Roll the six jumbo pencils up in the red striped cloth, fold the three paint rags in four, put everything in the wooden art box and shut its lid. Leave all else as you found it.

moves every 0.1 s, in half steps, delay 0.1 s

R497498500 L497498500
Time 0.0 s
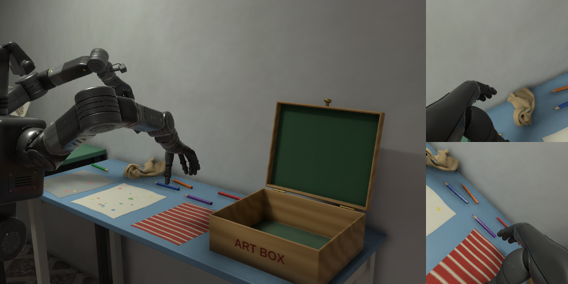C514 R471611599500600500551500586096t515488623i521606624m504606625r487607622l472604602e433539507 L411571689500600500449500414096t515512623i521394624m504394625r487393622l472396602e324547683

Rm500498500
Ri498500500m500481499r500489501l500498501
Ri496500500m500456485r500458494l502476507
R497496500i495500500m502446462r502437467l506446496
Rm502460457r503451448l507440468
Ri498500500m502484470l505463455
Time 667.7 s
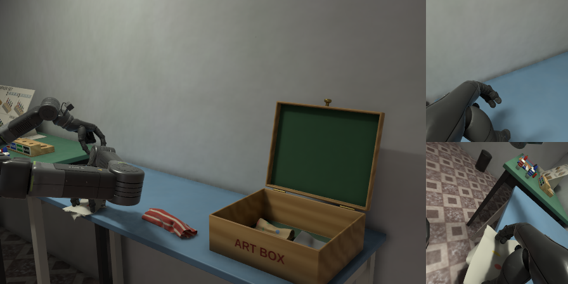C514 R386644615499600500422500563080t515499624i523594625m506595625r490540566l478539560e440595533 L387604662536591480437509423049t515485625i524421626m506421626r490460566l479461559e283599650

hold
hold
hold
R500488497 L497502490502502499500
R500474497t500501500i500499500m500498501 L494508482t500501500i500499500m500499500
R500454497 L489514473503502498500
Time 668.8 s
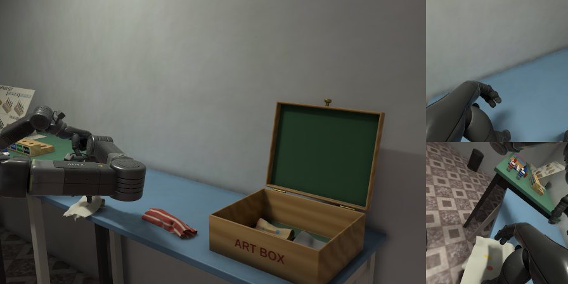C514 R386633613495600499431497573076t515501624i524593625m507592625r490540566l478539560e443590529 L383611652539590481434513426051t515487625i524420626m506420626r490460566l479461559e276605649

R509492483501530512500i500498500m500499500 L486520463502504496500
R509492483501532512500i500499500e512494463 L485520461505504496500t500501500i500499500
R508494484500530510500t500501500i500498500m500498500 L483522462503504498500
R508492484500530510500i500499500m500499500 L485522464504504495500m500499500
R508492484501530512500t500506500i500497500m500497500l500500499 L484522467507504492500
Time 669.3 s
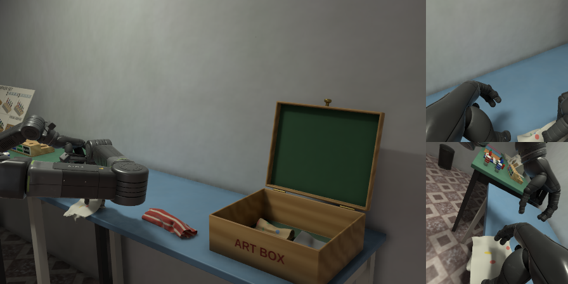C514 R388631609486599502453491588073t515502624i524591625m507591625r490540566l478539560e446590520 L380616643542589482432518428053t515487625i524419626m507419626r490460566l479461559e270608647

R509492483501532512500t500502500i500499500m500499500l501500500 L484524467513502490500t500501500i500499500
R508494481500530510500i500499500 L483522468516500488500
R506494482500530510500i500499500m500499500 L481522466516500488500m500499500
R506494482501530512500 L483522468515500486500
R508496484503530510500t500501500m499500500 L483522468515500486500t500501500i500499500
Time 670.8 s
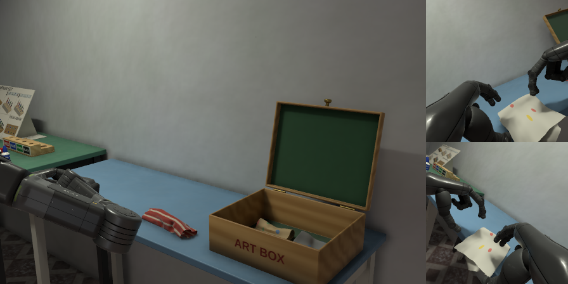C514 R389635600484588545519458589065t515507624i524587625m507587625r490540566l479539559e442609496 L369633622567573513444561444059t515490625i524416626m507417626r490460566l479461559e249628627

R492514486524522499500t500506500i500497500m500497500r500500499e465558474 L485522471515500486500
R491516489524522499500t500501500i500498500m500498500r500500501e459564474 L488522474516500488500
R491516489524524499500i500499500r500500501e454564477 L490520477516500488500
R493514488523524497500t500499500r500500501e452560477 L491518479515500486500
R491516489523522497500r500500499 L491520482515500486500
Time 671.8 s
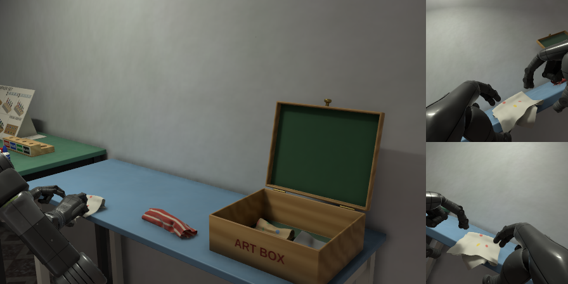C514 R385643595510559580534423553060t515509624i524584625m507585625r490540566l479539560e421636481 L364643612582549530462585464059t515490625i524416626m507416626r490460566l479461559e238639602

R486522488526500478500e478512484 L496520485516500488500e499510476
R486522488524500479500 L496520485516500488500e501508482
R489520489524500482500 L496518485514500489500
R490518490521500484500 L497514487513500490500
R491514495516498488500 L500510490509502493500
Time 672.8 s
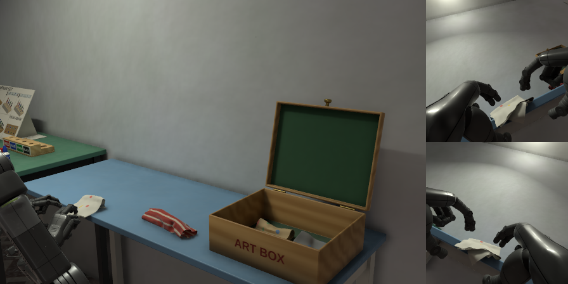C514 R381649592520534592516406531060t515509624i524584625m507585625r490540566l479539560e415639479 L363648607587533536473594479059t515490625i524416626m507416626r490460566l479461559e239641599

R500498500
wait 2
R503500500 L501500504
hold
L501500504
hold
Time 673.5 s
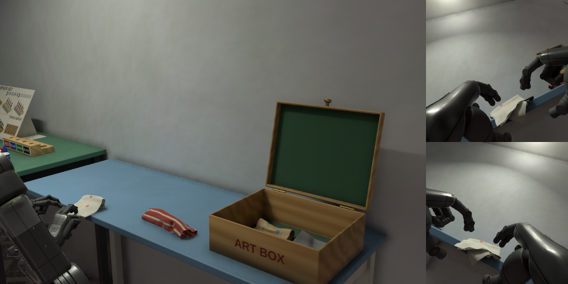C514 R382649592520534592516406531060t515509624i524584625m507585625r490540566l479539560e415639479 L363648607587534536473594479059t515490625i524416626m507416626r490460566l479461559e239641600

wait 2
R506498505 L505500504
R511498511 L512502509
R520498520 L521502514499498498500
R524498524501500502500 L526502518
R527496528 L526502520
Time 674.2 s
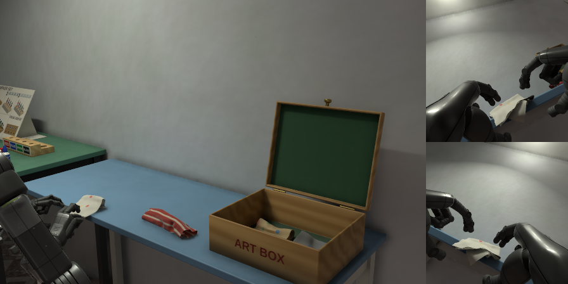C514 R384649595520534592516406531060t515509624i524584625m507585625r490540566l479539560e416639481 L366649609587533536473594478059t515490625i524416626m507416626r490460566l479461559e243643600

R524496527 L526500523
R524496527 L524498524
R524498527 L524498524
R522498526 L520498522
R518498524 L516498521
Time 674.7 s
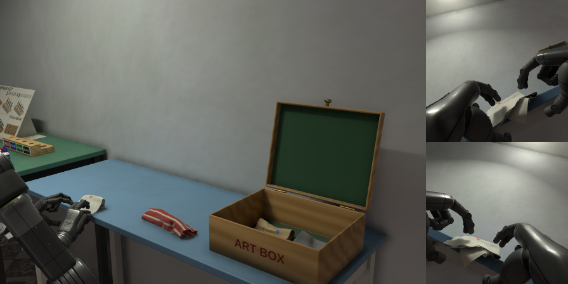C514 R390648601519534592516406531060t515509624i524584625m507585625r490540566l479539560e418639484 L372649615587533536473594478059t515490625i524416626m507416626r490460566l479461559e247644602

R514498517 L512498516
R509498511t500503500i500497500m500497500 L509498511t500498500i500502500m500502500
R505498504t500504500i500498500m500498500 Lt500497500i500501500m500502499
Rt501510500i499495500m500496500r500500498l500500498 Lt501491500i499504500m500505499r500499498l500500498
R500496500t500503500i500496500m500496500r500500501l499500500 L499496498t500496500i500504500r500499500l500500501
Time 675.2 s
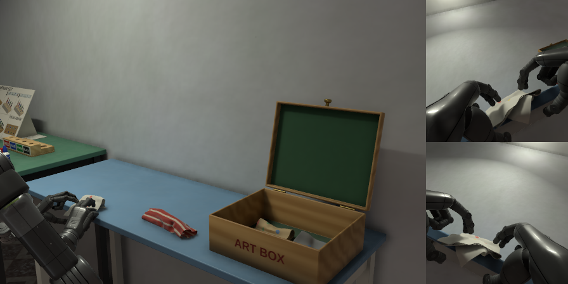C514 R393648605519534592516406531056t515511624i524582625m506583625r490540566l479539560e419639486 L375649618587533536473594478057t515489625i524417626m507418626r490460566l479461559e249645603

R499494498t500504500r500501500 L498494497t500496500m500503500l500500501
R499492498t499500500r500500501l500500501 L496492498t500499500r500500501
R499492496t500504500i500495500m500495500 L496494498t500496500i500505500m500505501
R498492497 L499492498i500505500
R499492498t500504500i500495500m500495500 L499492498t500496500i500506500m500505500
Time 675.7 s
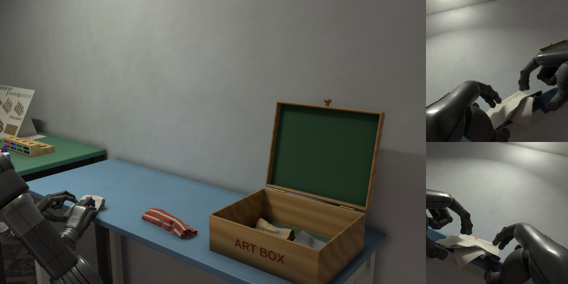C514 R393647604519534592516406531046t515517624i524578625m506578625r490540566l478539560e419639486 L374648618587533536473594478045t515483625i524422626m507423625r490459566l479461560e249645603

R499494498t500504500i500495500m500495500 L499492498i500502499m500502499
R499496498i500495500m500495500 L499494498t500492499i499504499m500504499r500500499l500500499
R498496497t500504500i500495500m500495500 L499494498t500498500i500503500r500501500l501500500
R498496497t500504500i500495500m500495500 L496494498t500496500i500504500m500504500
R499496496t500504500i500496500m500496500 L496494498t500497500i500504500m500504500r500500501
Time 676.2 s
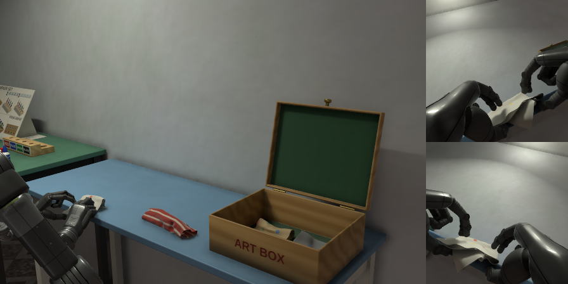C514 R393646604519534592516406531032t515523624i524569625m506569625r490540566l479539560e419638486 L374646618587533537473594478031t515475624i523429625m507429625r490460566l479461559e248645603

R498496497t500504500i500495500m500495500 Lt500495500i500504500m500504500
Rt500504500i500496500m500496500 L498496497t499496500i500504500m500504500
R498498497t500504500i500495500m500495500 Lt499496500i500504500m500504500
Rt500505500m500496500 L498498497t500496500i500504500m500504500
R498500497t500505500i500495500m500495500 L499500498t500496500i500504500m500504500
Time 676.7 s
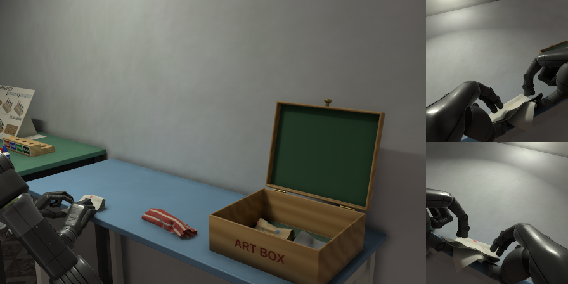C514 R392645603519534592516406531018t515529624i524562625m506562625r490540566l479539560e419638485 L373646617587533536473594478020t515470624i524435625m506436625r490460566l479461560e248644602

R499500498t500505500m500496500 L497502500t500495500i500504500m500504500
R499502498t500505500i500495500m500495500 L497504500t500495500i500504500m500504500
R499502498t499505500i500495500m500495500 L499504498t500495500i500504500m500504500
R499504498t499505500i500495500m500495500 L499504498t500495500i500505500m500504500
R499502498t500505500i500494500m500495500 L499502498t500495500i500505500m500505500
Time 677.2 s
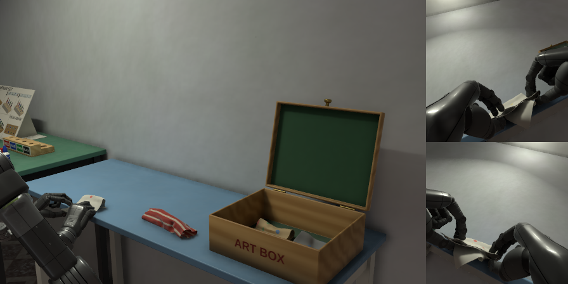C514 R392646603519534592516406531002t515537625i524554626m506554625r490540566l479539560e419638485 L373647617587533537473594478005t515463625i524442625m506442625r490460566l479461560e247644602

Rt500505500i500494499m500495500 Lt500495500i500505500m500505500
Rt500507499i499493498m500494499 Lt500493500i500506500m500506500
Rt500508499i499496499m500496499 Lt500492499i500506499m500507499
Rt501513496i498494498m499493497r500500499l500500499 Lt500495498i499508498m499502498
Rt502522492i496489496m498489494r500500497l501500497 Lt500488496m499507496r500500499
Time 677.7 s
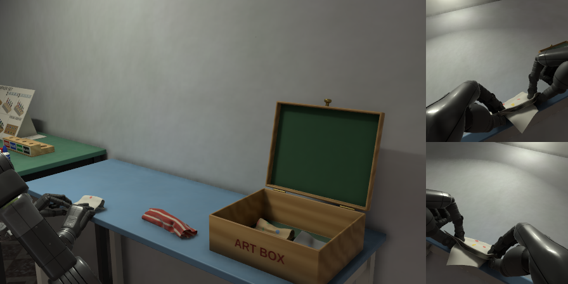C514 R392646602519534592516406531000t515538626i525551626m507552627r490540566l479539560e418638484 L373647616587533537474594478001t515461626i525447626m507444628r490460566l479461560e247644602

Rt503527488i495486494m498486492 Lt501478493i497511496m498513494r500500497l500500498
Rr500500497l501501497 Lt502470489i495514494m498517493l500500497
Rt504526489r500500497 Lr500500497
Rr500500497l500500498 Lr500500497l501500497
Rr500500497l500500498 Lr500500497
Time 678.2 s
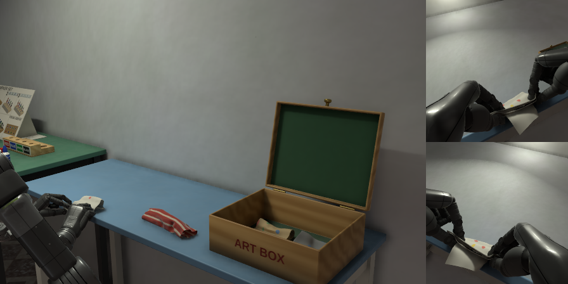C514 R391646602519534592516406531000t513540625i524550626m502551626r490540562l479540555e418638484 L373646616587533537474594478000t514460626i523447627m501446627r490460563l479461557e247644602

Rr500500497l500500498 Lr500500497l501499498
R503494500498500501500l500501498 L501500504498500504500r500500497l500500498
R503488500495500504500r500501498l500501498 L502492506495500506500l500500498
R504478502491500507500e512492499 L503482508490498510500r500499497l500500498
R501470502487500510500r499501499l500501499e512490499 L503474510486498511500i497516494l500499498
